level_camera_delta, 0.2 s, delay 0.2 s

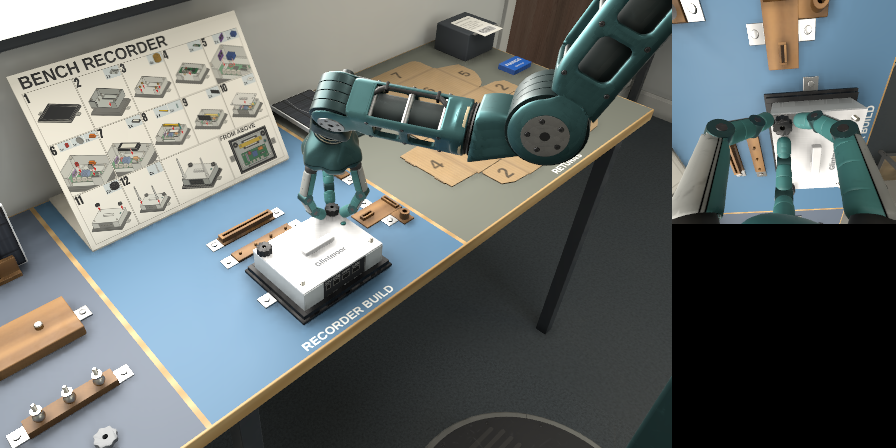R -2 616 766, 1 100 -1, 14 -1 -99, 28, tips 0 -23 152, 19 11 152, -19 11 152. Base. Camera 1486, 0 65 76, 100 -1 0

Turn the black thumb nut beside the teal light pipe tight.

R500500501501424501500t500501500i500499500m500500500 B500500500
